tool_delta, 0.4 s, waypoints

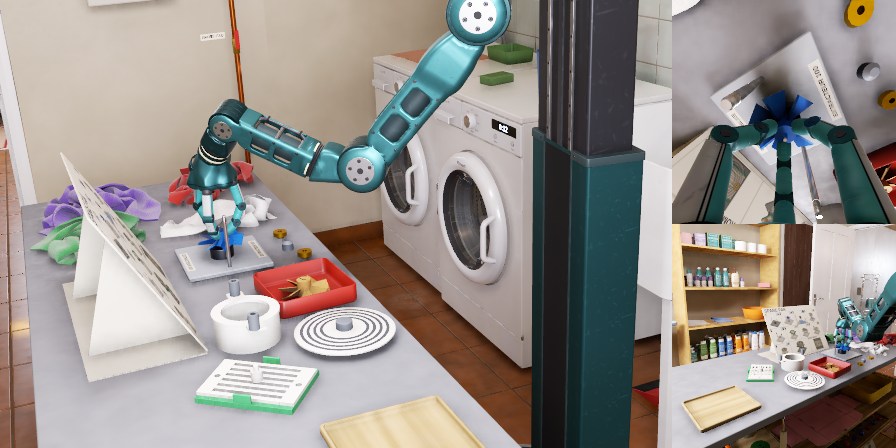R -279 624 1700, 0 100 1, 76 0 -65, 19, tips 0 -18 151, 16 9 152, -15 9 152. Base. Camera 1514, -2 35 94, 100 7 0

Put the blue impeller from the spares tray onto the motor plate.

R500500496500500500505t500497500i503502500m497502500 B500500500
